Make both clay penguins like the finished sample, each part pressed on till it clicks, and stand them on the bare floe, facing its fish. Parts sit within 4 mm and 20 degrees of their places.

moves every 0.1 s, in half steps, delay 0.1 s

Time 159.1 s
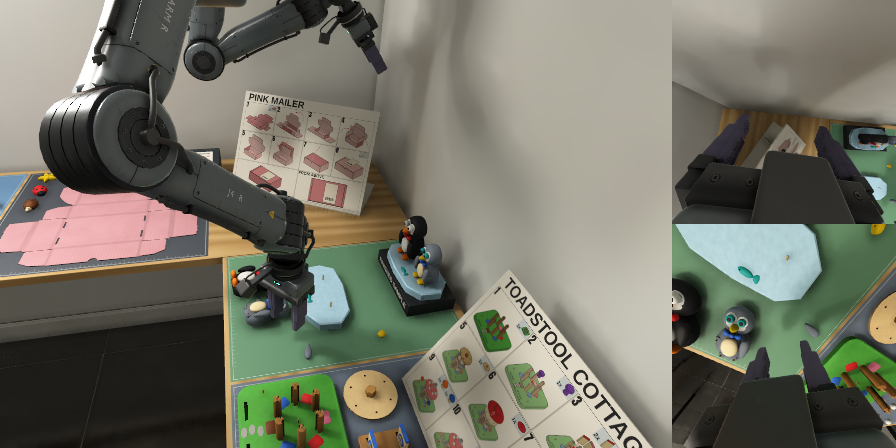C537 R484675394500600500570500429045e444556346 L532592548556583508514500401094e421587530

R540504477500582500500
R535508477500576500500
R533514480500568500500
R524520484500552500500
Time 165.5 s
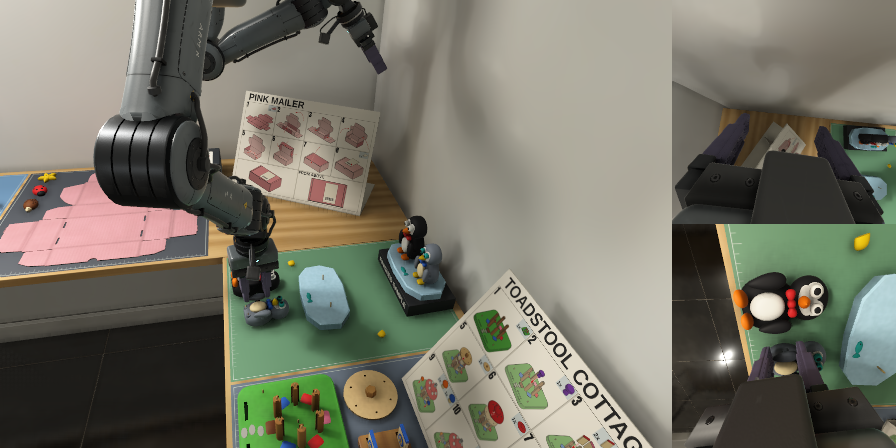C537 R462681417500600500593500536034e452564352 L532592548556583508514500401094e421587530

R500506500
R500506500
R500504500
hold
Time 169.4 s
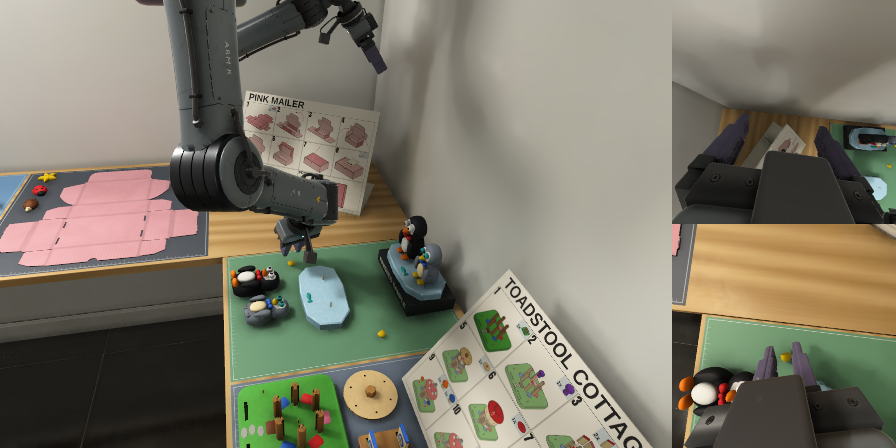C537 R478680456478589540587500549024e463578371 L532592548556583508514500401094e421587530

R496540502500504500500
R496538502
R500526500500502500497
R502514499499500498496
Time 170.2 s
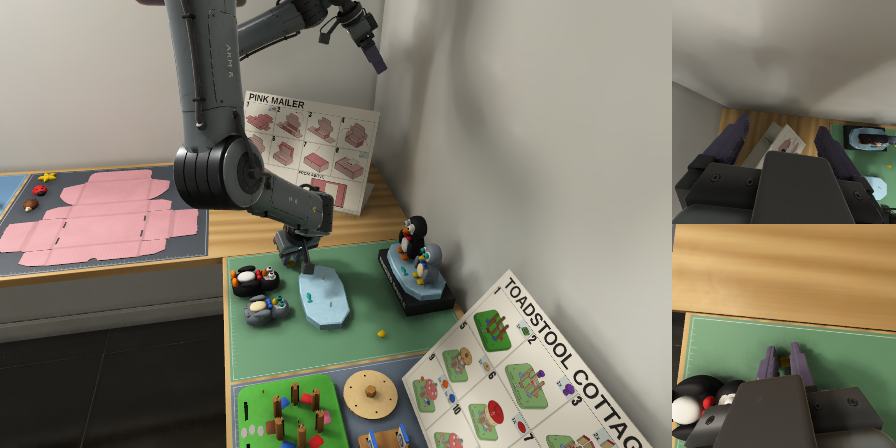C537 R477688456479589540588500547017e463580375 L532592548556583508514500401094e421587530

R500500500500500500497
hold
R500500500497500499500
R499502503477500489500
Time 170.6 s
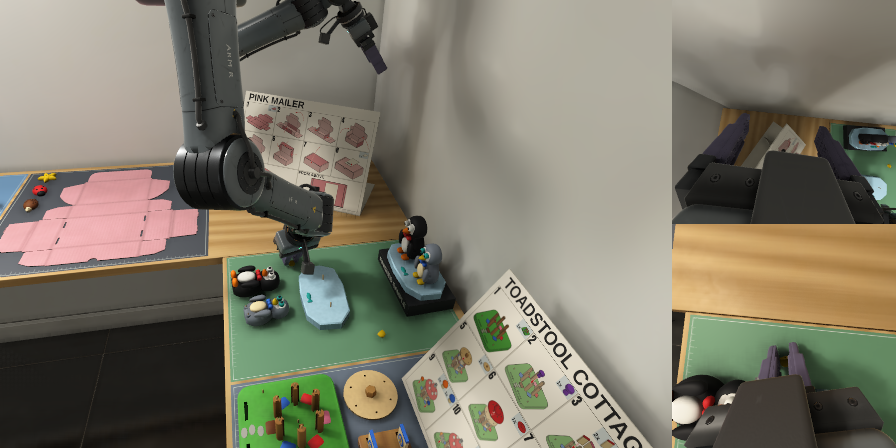C537 R477688456479590539588500547016e463580375 L532592548556583508514500401094e421587530

R498504505456500477500
R496504506447500472496
R497504504448500474509
R499504503468502484500
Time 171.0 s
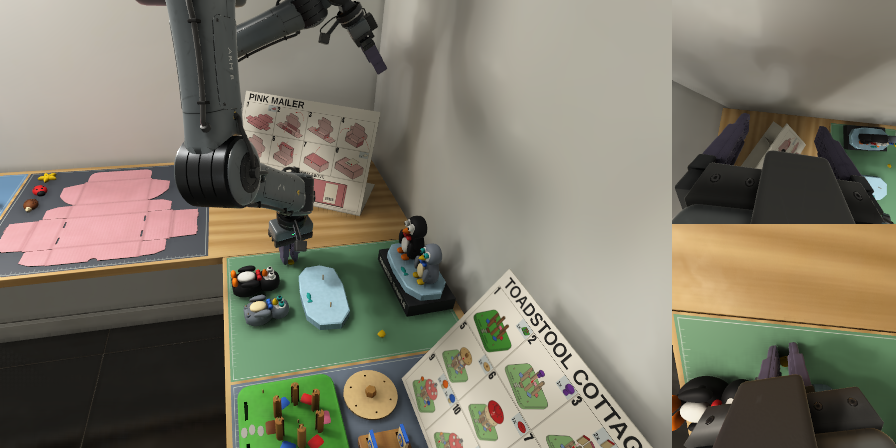C537 R477689457497600505588500547015e462583382 L532592548556583508514500401094e421587531

R498504505489500494500
R497502504497500499500
R495504509
R493506510
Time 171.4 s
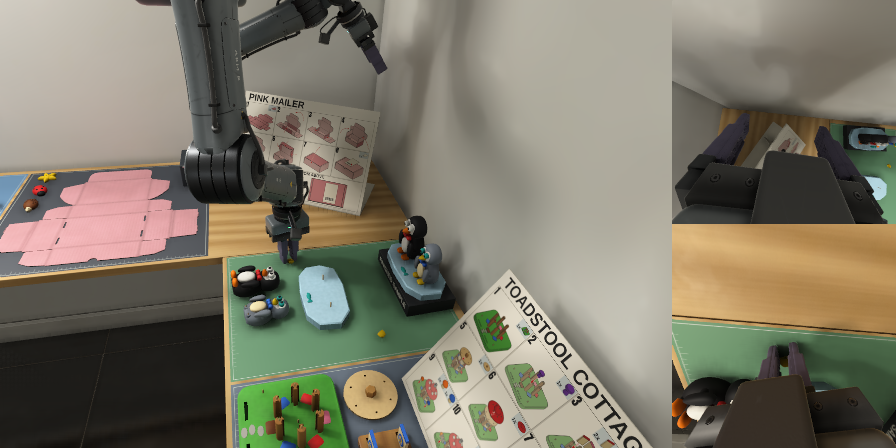C537 R476689459500600500588500547016e462584385 L532592548556583508514500401094e421587530

R495504509500500500511
hold
R501500502500502500500
R502500495500518500500
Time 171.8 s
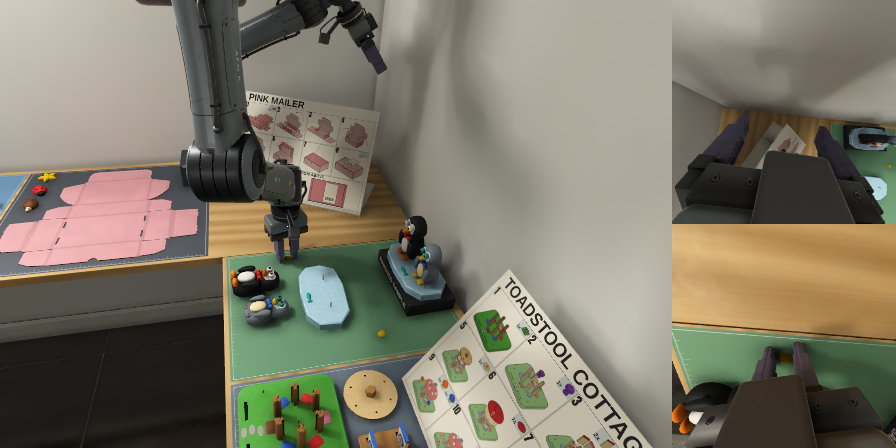C537 R476690460500600500589500546027e462585386 L532592548556583508514500401094e421587530

R501498488500534500500
R501498484500540500500
R504498485500538500500
R505498491500526500500
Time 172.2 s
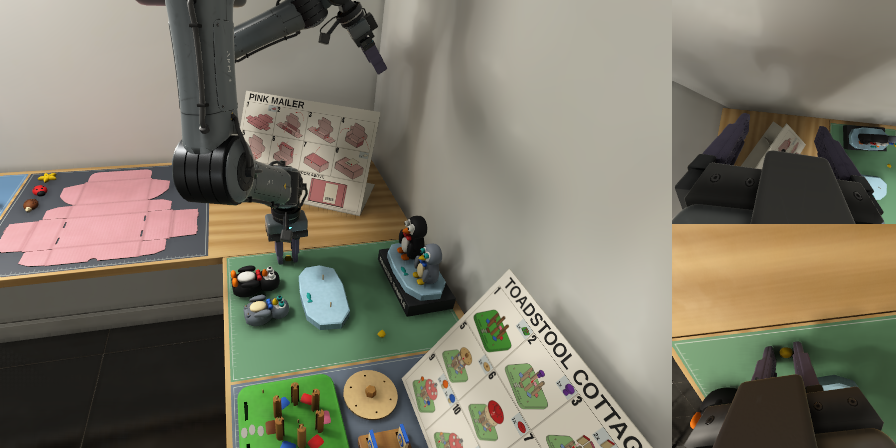C537 R476690457500600500597500523027e458585385 L532592548556583508514500401094e421587530

R503500496500514500500
hold
R500500500500502500500
hold
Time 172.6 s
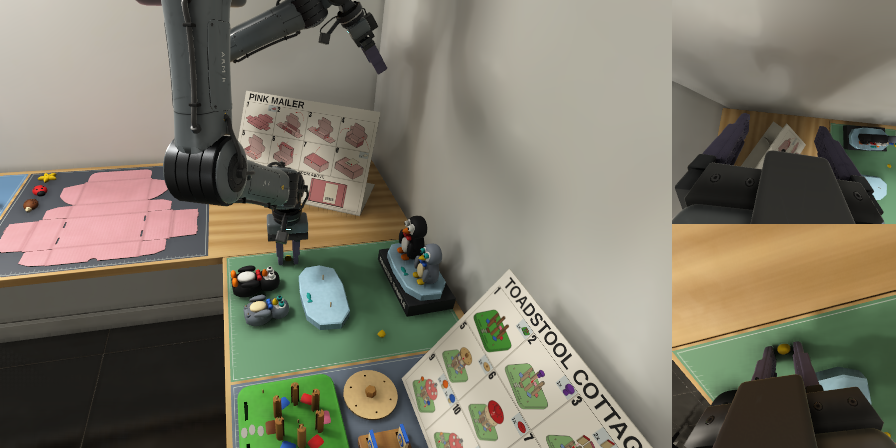C537 R477689456500600500599500513027e456584384 L532592548556583508514500401094e421587530

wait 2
R500500500502502499500
R501500497
R501500497500502500500
R502502499
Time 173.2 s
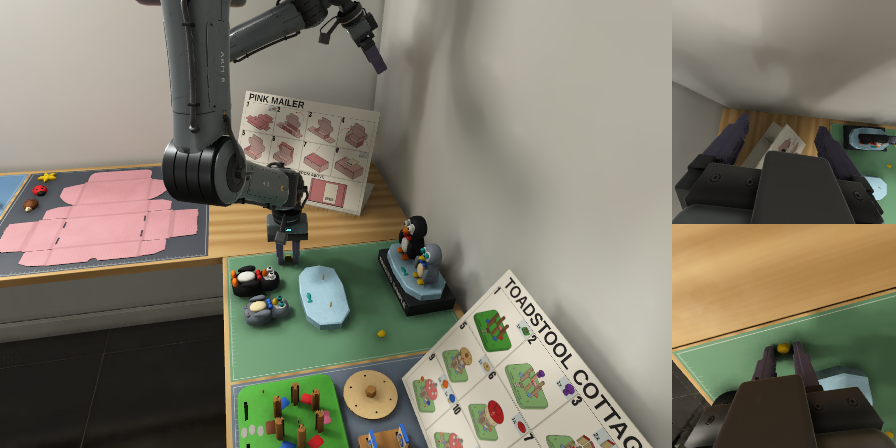C537 R477689456500600500599500512027e455584384 L532592548556583508514500401094e421587530

hold
hold
R500500500500500500473
hold
hold
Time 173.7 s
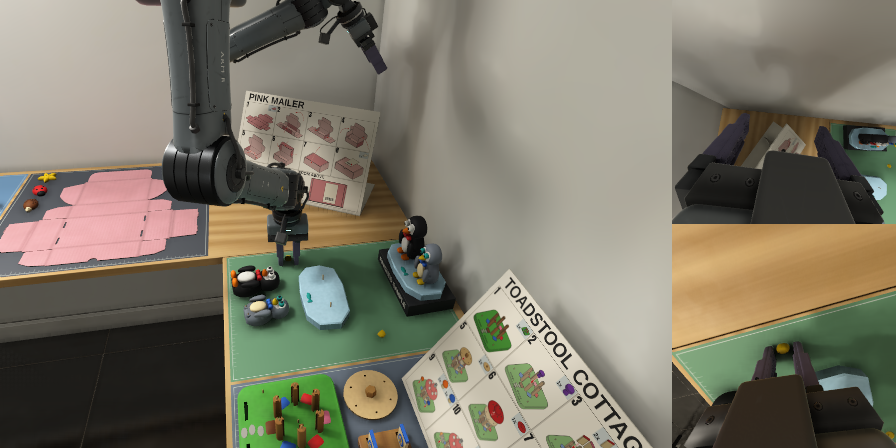C537 R477690456500600500599500512027e455584384 L532592548556583508514500401094e421587530

hold
hold
hold
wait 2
R500486500
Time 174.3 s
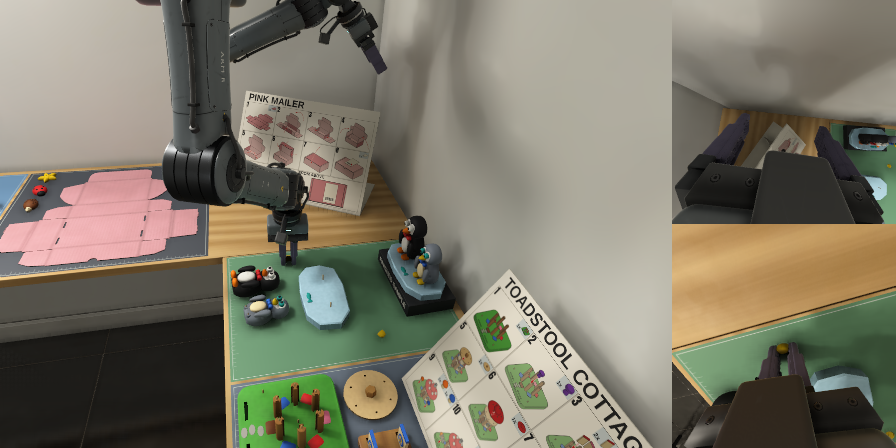C537 R477690456500600500599500512015e455584384 L532592548556583508514500401094e421587530

R499470498500502500500
R495448489500508500500
R490432474500518500500
R476444440498542501500
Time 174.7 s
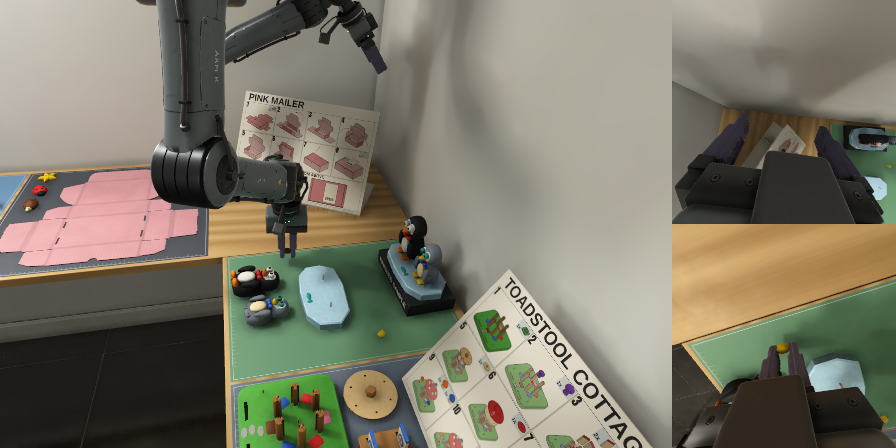C537 R476681455500600501600500507015e453583380 L532592548556583508514500401094e421587530

R465468411498566501500
R457486394500578500500
R458496392499580498500e431442437
R461502393499580498500e434440449
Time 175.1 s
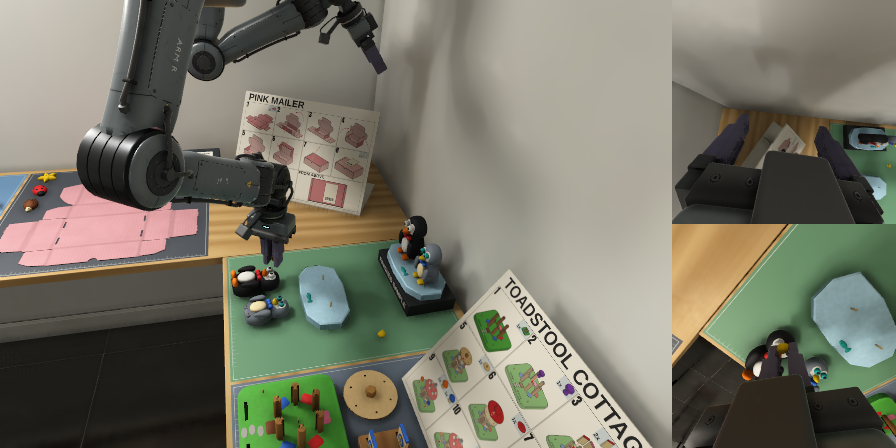C537 R467674432500600500587500451015e435570363 L532593548556583508514500401094e421587530

R461502394500578500500
R461502403500572500500
R465504417500562500500
R476506439500546500500
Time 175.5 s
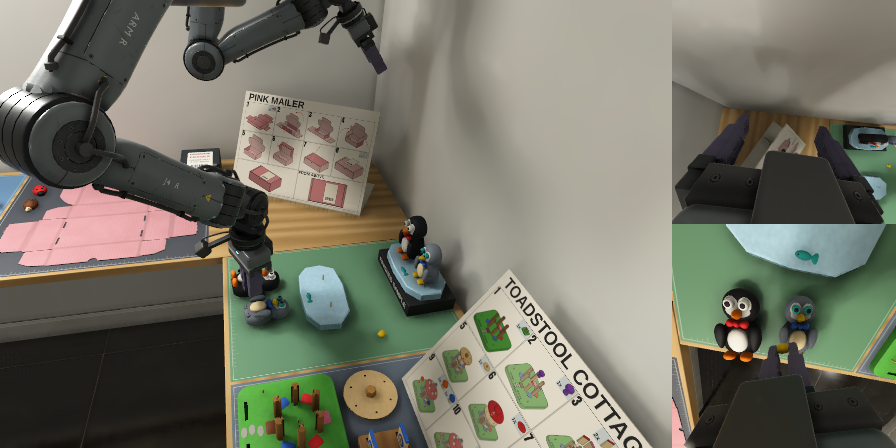C537 R460675410500600501549501413015e421558356 L532592548556583508514500401094e421587530

R485508458498528501500
R492508479497516499500
R497508493
R499504498500502500500
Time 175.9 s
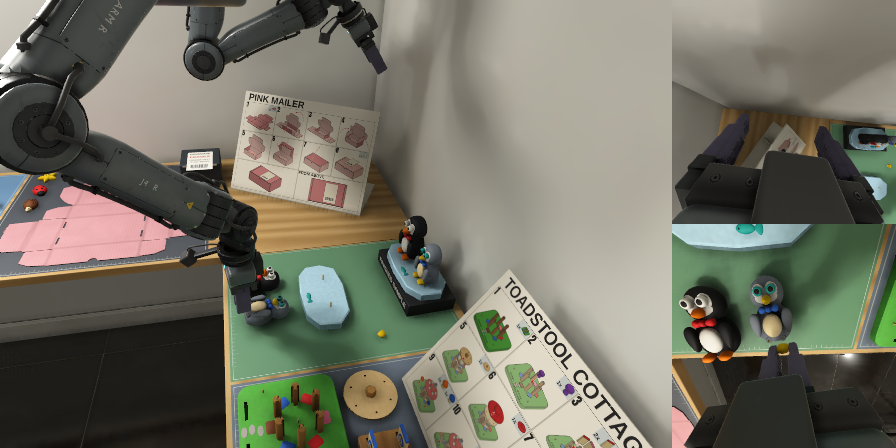C537 R457676404500600500535500406015e418556356 L532592548556583508514500401094e421587530

hold
hold
hold
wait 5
R501514502
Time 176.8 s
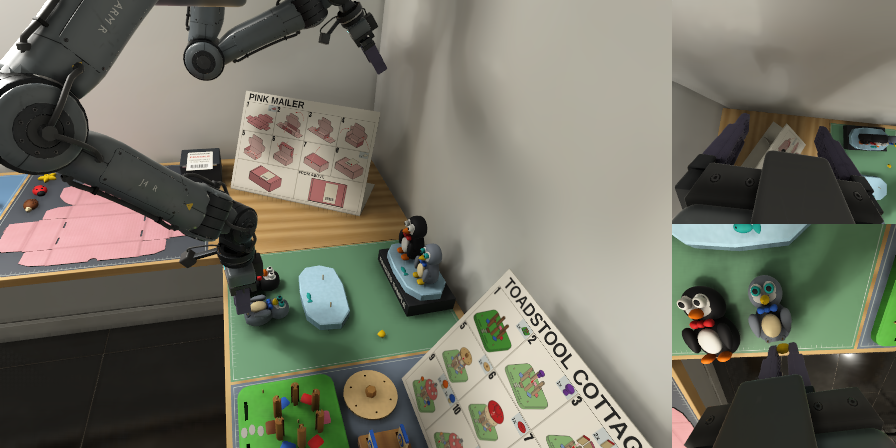C537 R457677404500600500535500406015e418556356 L532592548556583508514500401094e421587530

R501526502
R501522502
R502512499
R502508499
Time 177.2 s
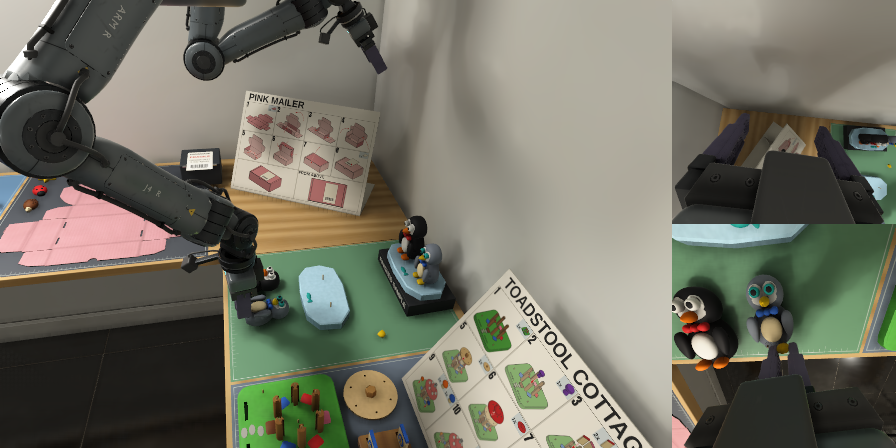C537 R458681405500600500535500406015e419559358 L532592548556583508514500401094e421587530

R500506500
R498506501
R500506500
R500504500
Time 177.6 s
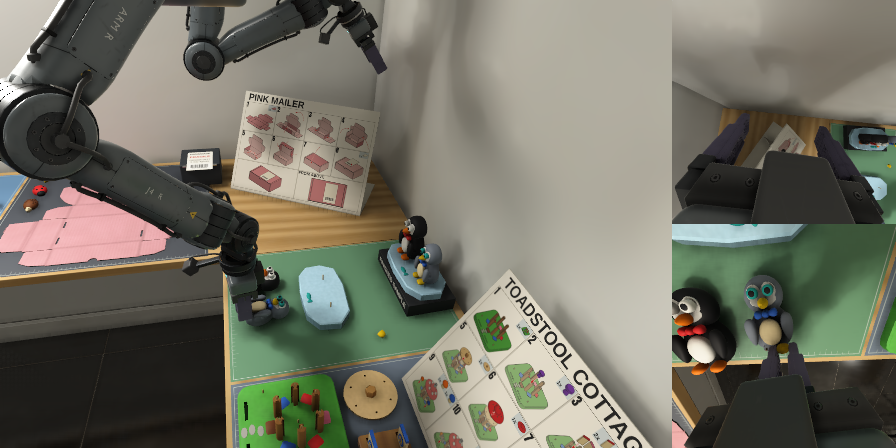C537 R458682405500600500535500406015e419559359 L532592548556583508514500401094e421587530

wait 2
R500506500
R501510502
R501512502
R501512502
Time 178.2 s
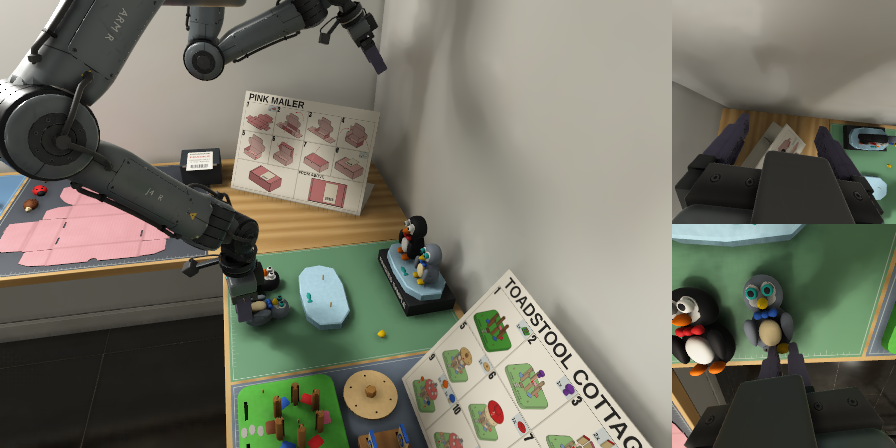C537 R458682405500600500535500406015e419560359 L532593548556583508514500401094e421587530

hold
hold
R501508502
R501502502500500500510
R501502502500500500505
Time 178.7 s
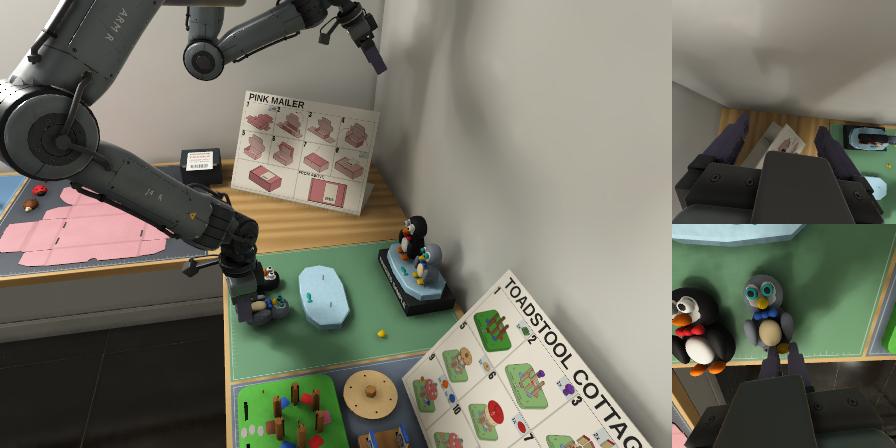C537 R458682405500600500535500406015e419559359 L532593548556583508514500401094e421587530

hold
hold
hold
hold
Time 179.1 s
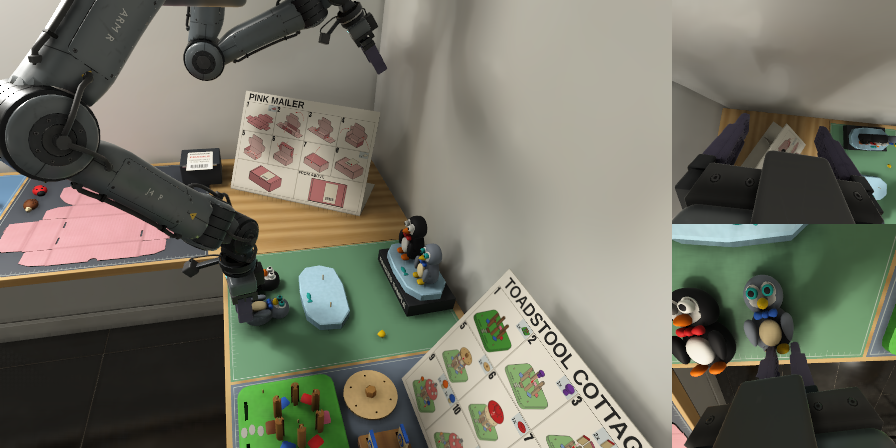C537 R458683405500600500535500406020e419560359 L532592548556583508514500401094e421587530

R500498500
R500488500
R506474499500502500500
R536464496500516500500
R571464495500532500504
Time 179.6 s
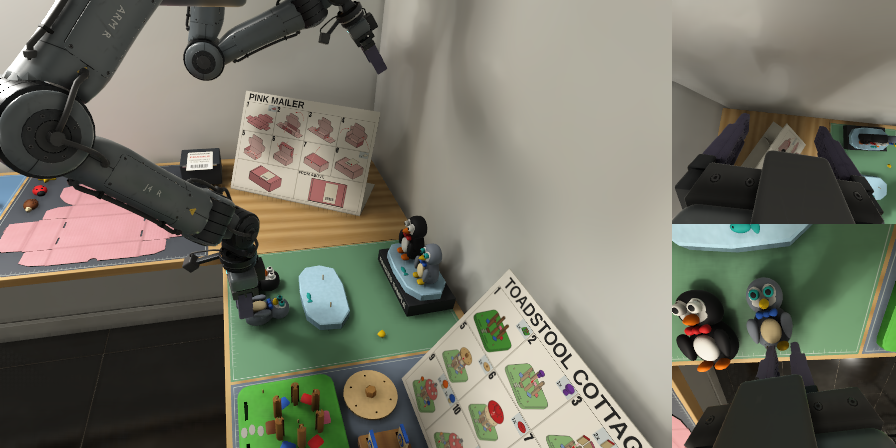C537 R459679405500600500533500406020e418558358 L532592548556583508514500401094e421587530

R606478495500548500500
R625492492500558500500
R632498493500560500500
R632500493500560500500
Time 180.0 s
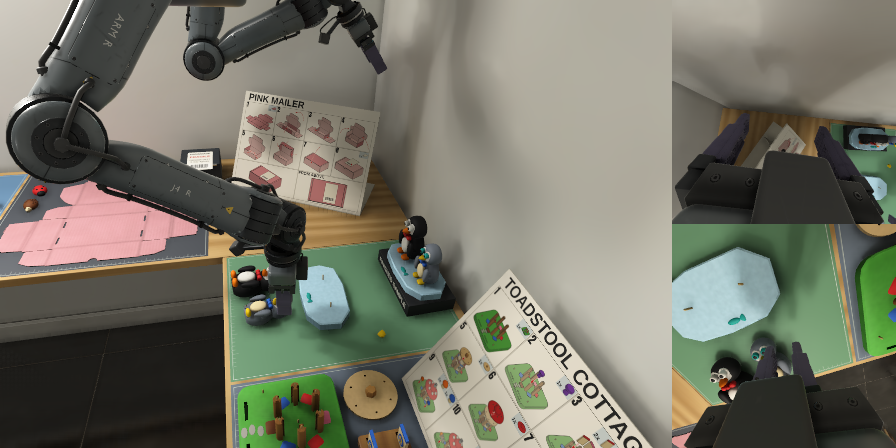C537 R487674403500600500490500401024e420570373 L532592548556583508514500401094e421587531

R631502492500560500500e567574590
R631502492500560500500e583564583
R626502491500558500500e590550570
R613506496500552500500
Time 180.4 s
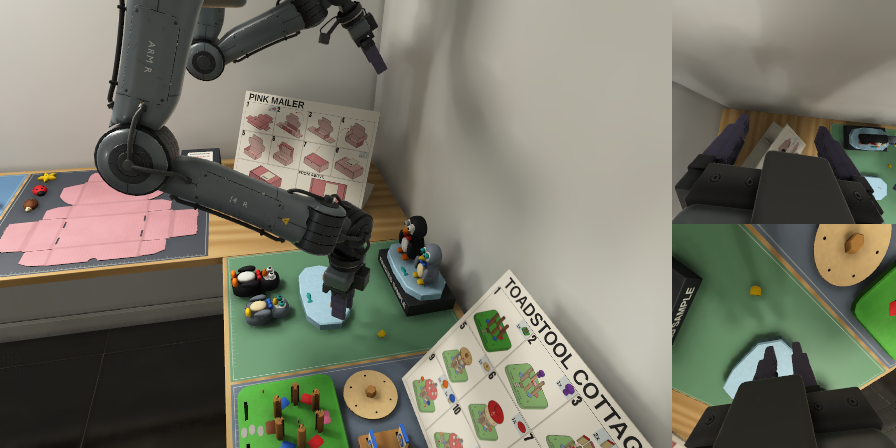C537 R516675402500600500446500416024e436584392 L532592548556583508514500401094e421587531

R582518495500536500500
R547526496498522501500
R518524496497510499500
R506516499499502498500
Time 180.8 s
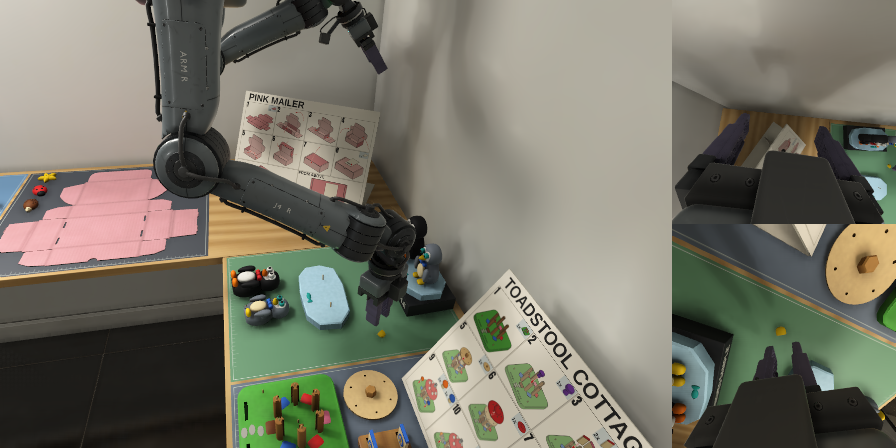C537 R528680401500600500431500428024e448587395 L532592548556583508514500401094e421587531

hold
hold
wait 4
R500502500
hold
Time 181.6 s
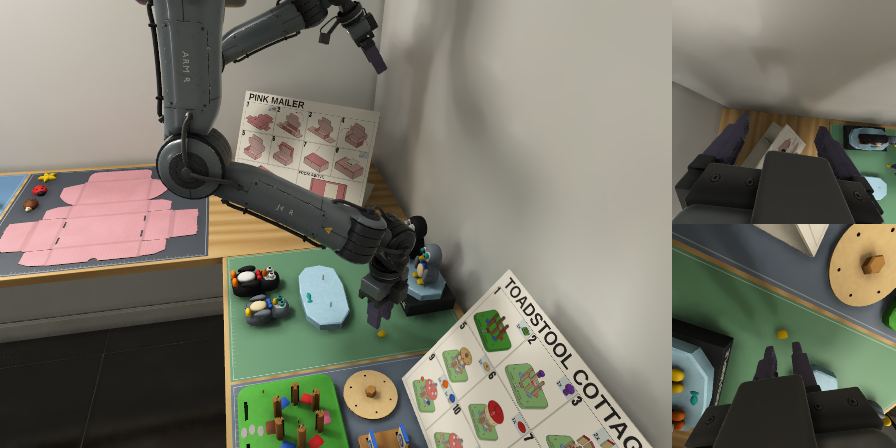C537 R528680401500600500431500428024e449587395 L532592548556583508514500401094e421587530

hold
hold
R501520502
R499540503
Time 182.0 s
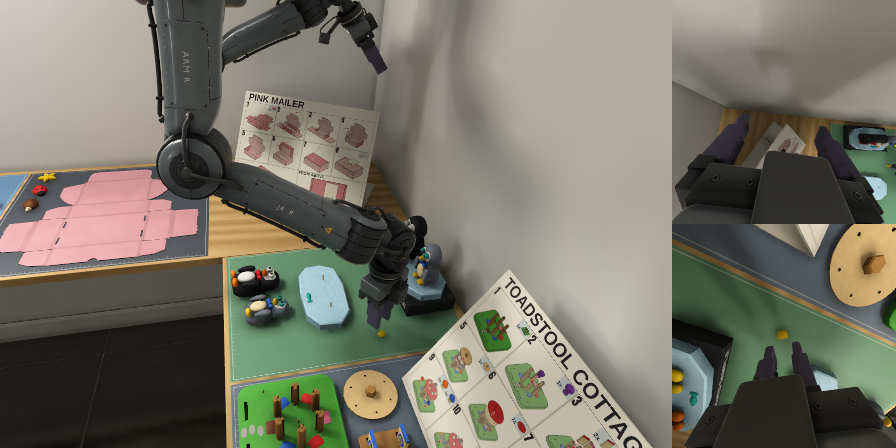C537 R528683402500600500431500428024e450587395 L532592548556583508514500401094e421587530

R500540500
R500528500500500500497
R500514500500500500496
hold
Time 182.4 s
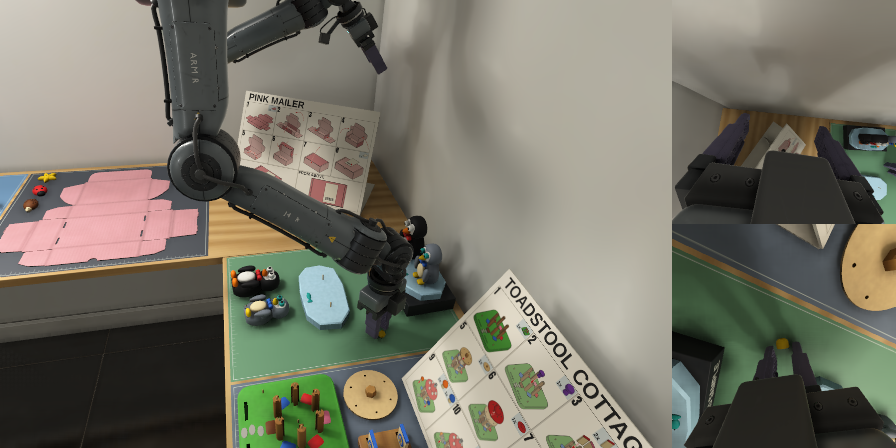C537 R528689402500600500431500428024e453587394 L532592548556583508514500401094e421587531

hold
hold
R500500500500500500497
hold
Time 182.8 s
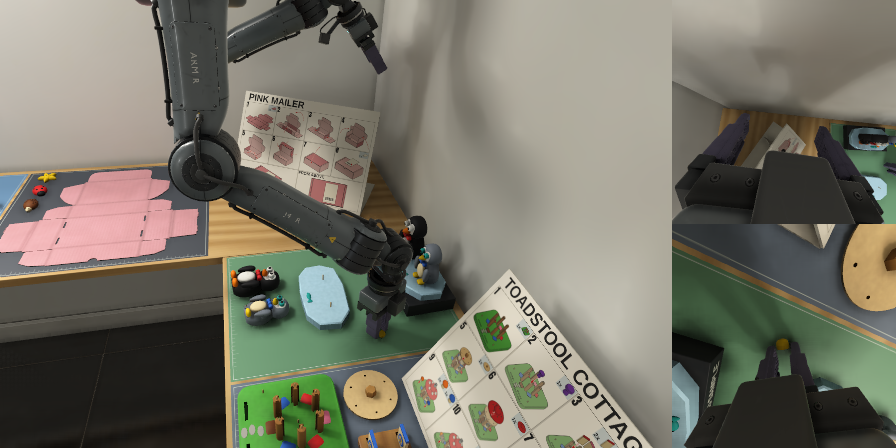C537 R528689402500600500431500428017e453587394 L532592548556583508514500401094e421587530

R500500500500500500497
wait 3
R495502504
R493502508500500500496
R489504510500500500509
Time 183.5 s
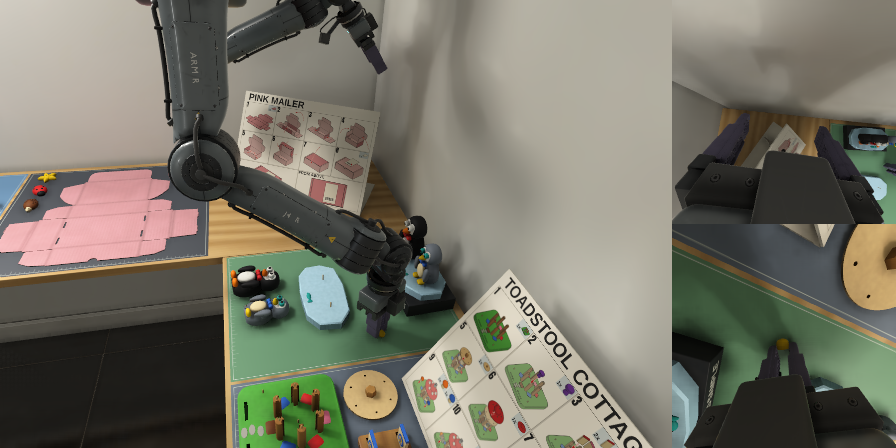C537 R528689402500600500431500428016e452587394 L532592548556583508514500401094e421587530

R489504510
R489506510
R489506510501500502512
hold
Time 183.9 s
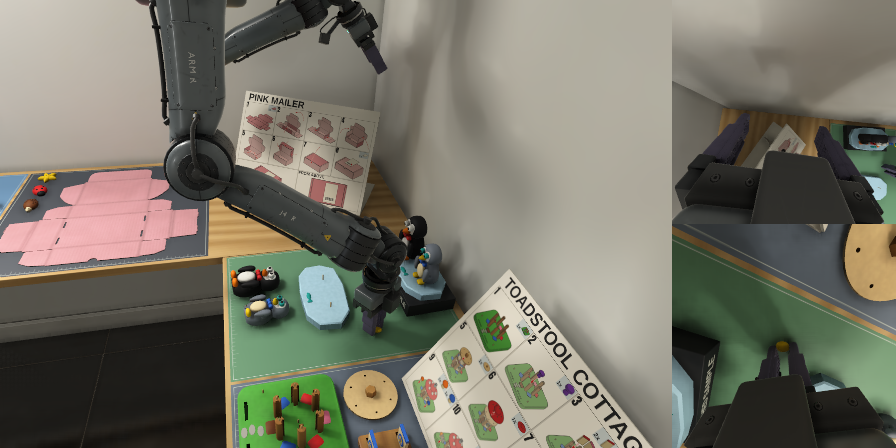C537 R525690404500600500431500428027e451587394 L532592548556583508514500401094e421587530

R499498503500498500500
R501482502500488500500
R502466499500478500497
R503474496500460500500
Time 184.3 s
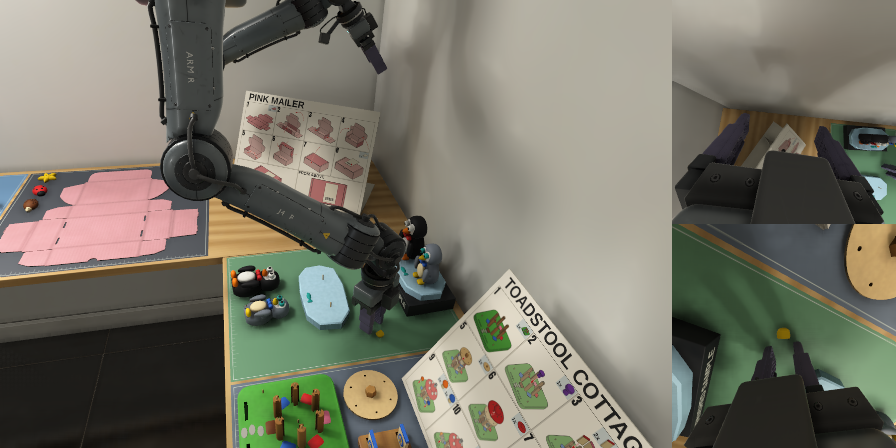C537 R525687405500600500436500423027e450587394 L532592548556583508514500401094e421587530

R504488498500444500500
R504496500500440500500
R506498499500438500496e528490460
R505498497501438502500
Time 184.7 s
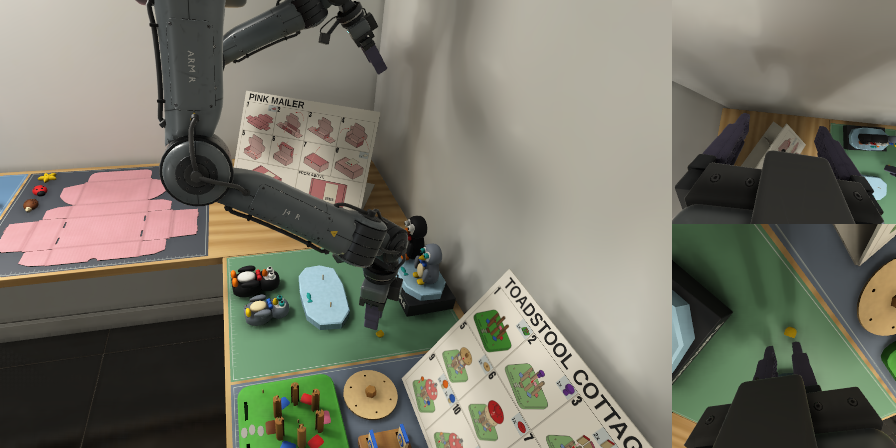C537 R526684404500600499478499402023e453585385 L532592548556583508514500401094e421587530

R504496498501440502500
R503498501502438499500
R502498499502440499500
R504498498500450500500
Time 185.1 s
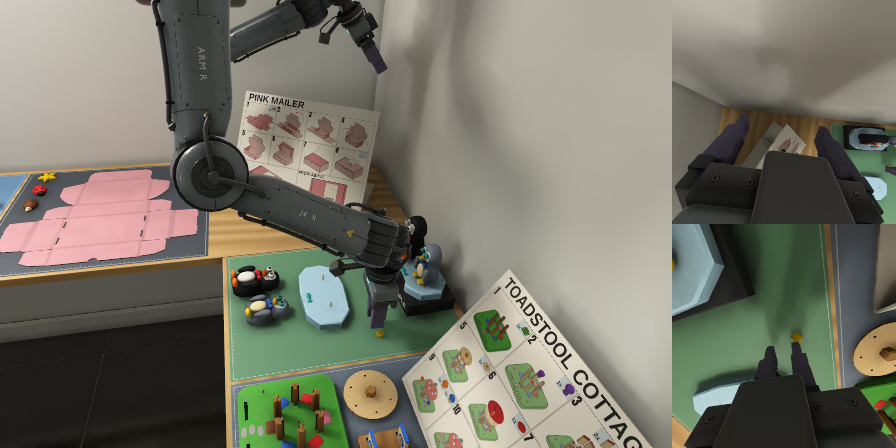C537 R527684404500600500525500403023e459582378 L532592548556583508514500401094e421587530

R504498500500462500500
R501500502501476502500
R502500499500488500500
R502500499500496500500
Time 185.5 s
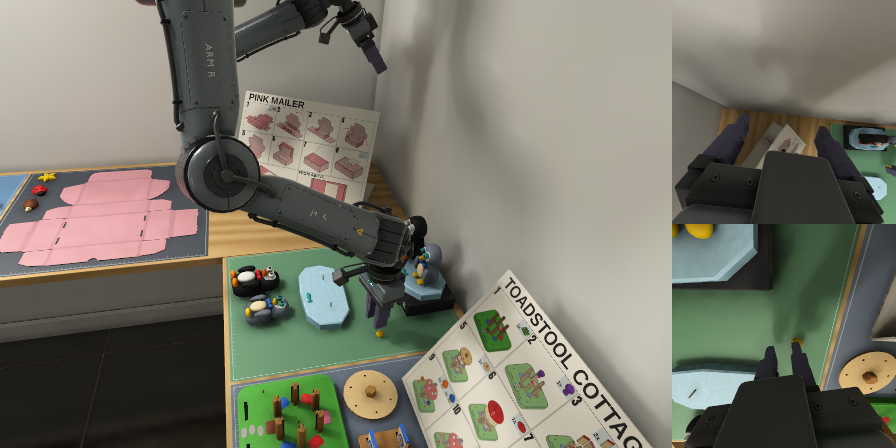C537 R527684404500600500544500410023e461581376 L532592548556583508514500401094e421587530

hold
hold
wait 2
R505488491500488500500
R508480483500476500500
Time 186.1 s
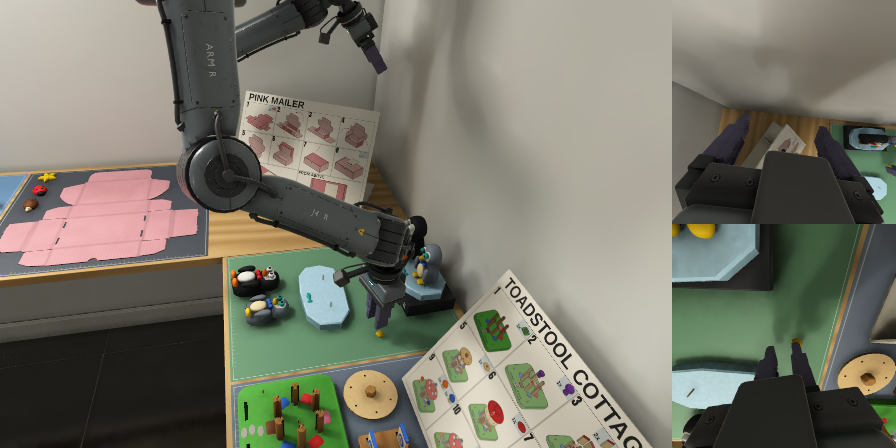C537 R527683404500600500546500411023e462580375 L532592548556583508514500401094e421587530

R510484480500474500500
R508494483500478500500
R506498489500486500500
R504500494500492500500
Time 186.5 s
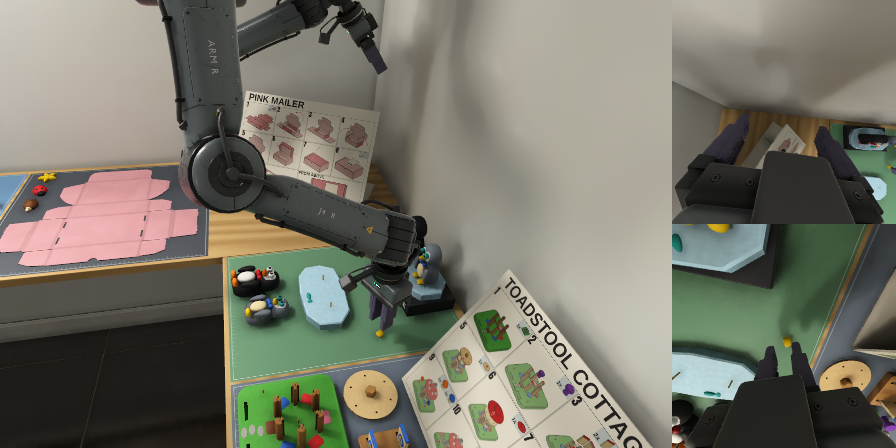C537 R529681400500600500560500420023e464579371 L532592548556583508514500401094e421587530

hold
hold
hold
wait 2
R500522500
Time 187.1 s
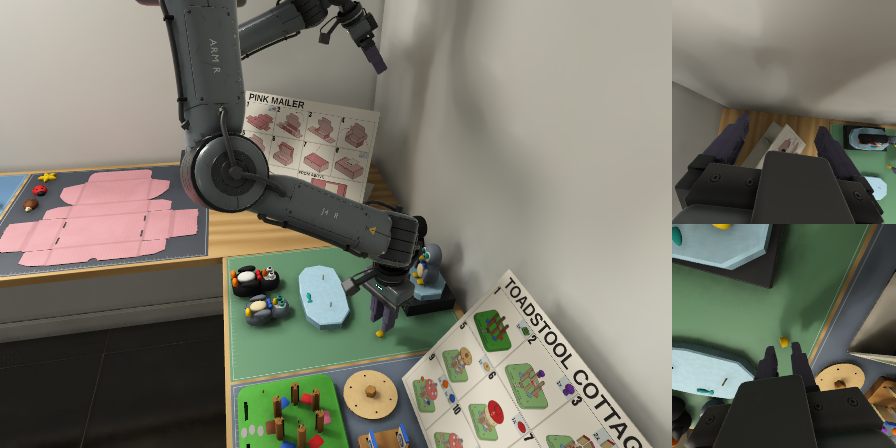C537 R530681399500600500563500422023e465578371 L532592548556583508514500401094e421587530

R499542498
R500540500
R502528499
R502516499
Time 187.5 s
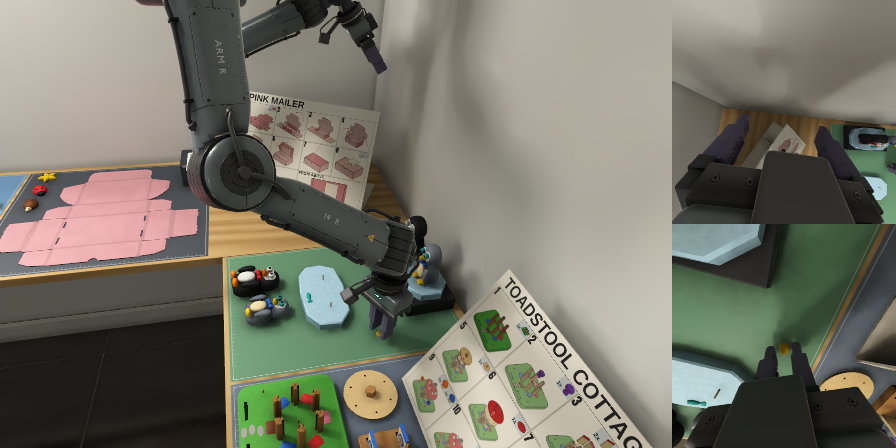C537 R530687399500600500563500422023e467579373 L532592548556583508514500401094e421587531

R498508501
hold
R500500500
R502498499500500500477
